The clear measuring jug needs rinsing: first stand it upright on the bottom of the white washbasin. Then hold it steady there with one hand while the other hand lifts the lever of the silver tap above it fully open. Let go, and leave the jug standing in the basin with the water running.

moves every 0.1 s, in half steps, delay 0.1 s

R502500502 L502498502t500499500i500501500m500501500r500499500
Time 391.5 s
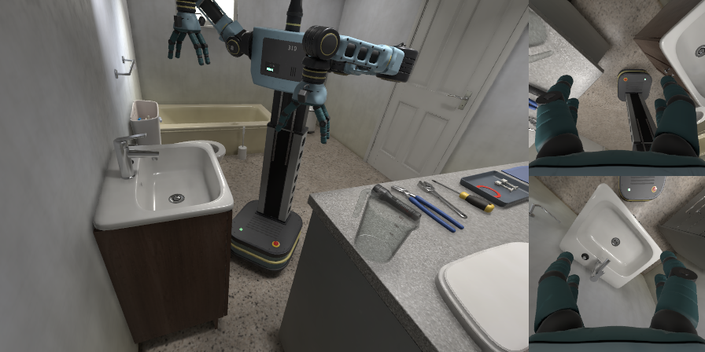C532 R438533492500600500591500458112t519434631i519566631m481566631r481434631e424477567 L534560416500600500409500542112t519566631i519434631m481434631r481566631e601515452

L506500500498498500500t500488500i500512500m500512500r500488500
L512502497494494498500
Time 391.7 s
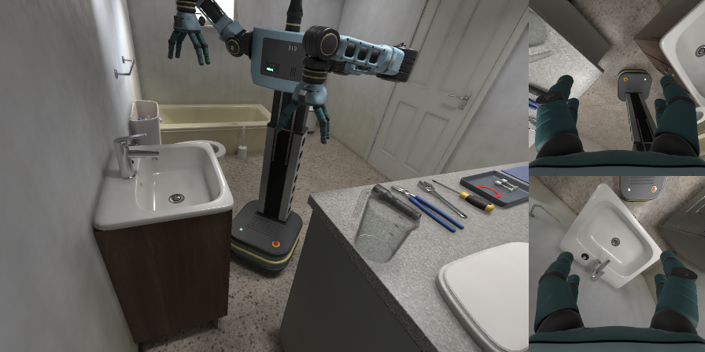C532 R438533492500600500591500458112t519434631i519566631m481566631r481434631e424477567 L534560416500600500409500542112t519565631i519435631m481435631r481565631e601515452

L527506489486488497500t500489500i500511500m500511500r500489500
R500498504 L543510480476480495500t500489500i500511500m500511500r500489500
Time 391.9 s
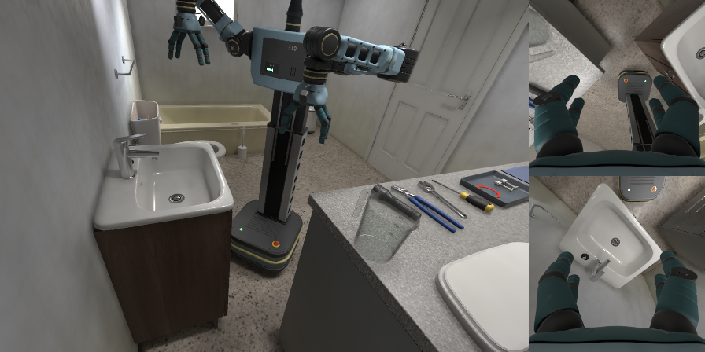C532 R438533492500600500591500458112t519434631i519566631m481566631r481434631e424477567 L535561415501600498408501540095t519555631i519444631m481444631r481556631e602515452

L561516471468472494500t500489500i500511500m500511500r500489500
L574520464460466494500t500489500i500511500m500511500r500489500
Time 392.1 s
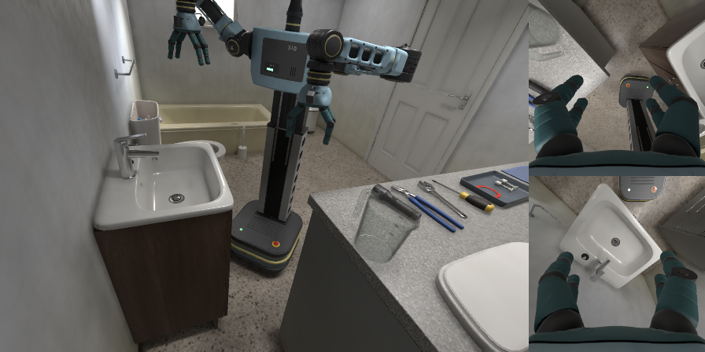C532 R438533492500600500591500458112t519434631i519566631m481566631r481434631e424477567 L539562413503599490406506534083t519549631i519449632m481449632r481551631e605515453

L582522460456462494500t500489500i500511500m500511500r500489500
L584522459452460497500t500496500i500509500m500509500r500490500
